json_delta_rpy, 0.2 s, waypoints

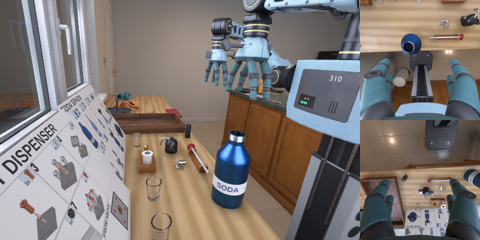R 365 -299 1178, 0 0 -100, 0 100 0, 112, tips 19 -66 131, 19 66 131, -19 66 131, -19 -66 131. L 409 26 1187, 0 0 -100, 0 -100 0, 112, tips 19 66 131, 19 -66 131, -19 -66 131, -19 66 131. Base. Camera 699 485 1253, -22 -93 -31, -98 21 7

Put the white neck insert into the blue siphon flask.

{"right": {"position": {"x": 2.3, "y": -0.4, "z": -1.0}, "rotation": {"roll": 0.1, "pitch": 0.1, "yaw": 0.0}}, "left": {"position": {"x": 1.4, "y": -0.9, "z": -0.2}, "rotation": {"roll": 0.1, "pitch": 0.1, "yaw": 0.0}}, "base": {"forward": 14.1, "left": -20.1, "turn_left": 4.3}}
